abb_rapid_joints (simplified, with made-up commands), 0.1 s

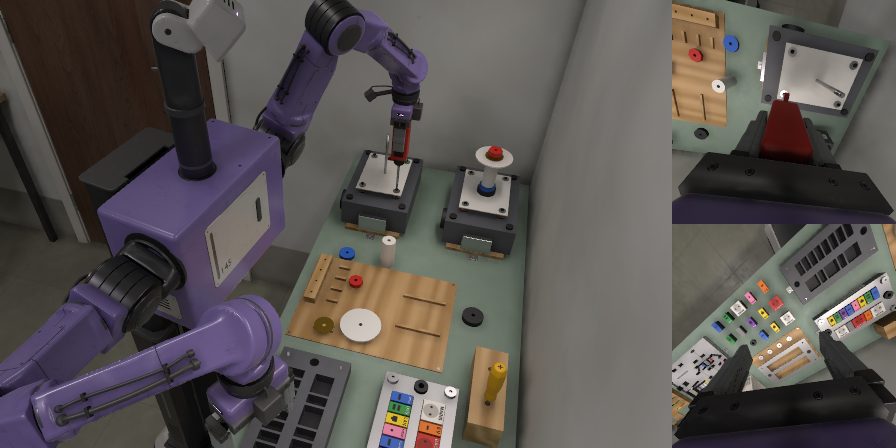R joints 159 79 48 123 64 134 -170, 368 -331 373, 0 0 -100, 29 96 0, 94. L joints 160 5 -65 118 37 -59 -53, 247 566 278, 0 0 -100, -17 99 0, 46. Torso joints 781. Base. Camera 630 -636 1092, -32 68 -66, 90 44 1
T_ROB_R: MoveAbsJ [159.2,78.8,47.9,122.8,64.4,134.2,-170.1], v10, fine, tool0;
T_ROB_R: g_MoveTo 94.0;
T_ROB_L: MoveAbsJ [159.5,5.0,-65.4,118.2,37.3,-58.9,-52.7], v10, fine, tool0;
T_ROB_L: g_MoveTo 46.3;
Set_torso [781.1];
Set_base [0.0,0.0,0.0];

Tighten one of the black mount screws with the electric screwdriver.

T_ROB_R: MoveAbsJ [159.1,78.5,48.1,122.6,64.7,134.0,-169.9], v20, fine, tool0;
T_ROB_L: MoveAbsJ [159.2,5.4,-65.2,118.2,37.4,-58.6,-53.0], v20, fine, tool0;
T_ROB_L: g_MoveTo 36.2;
Set_base [-0.1,0.0,0.0];
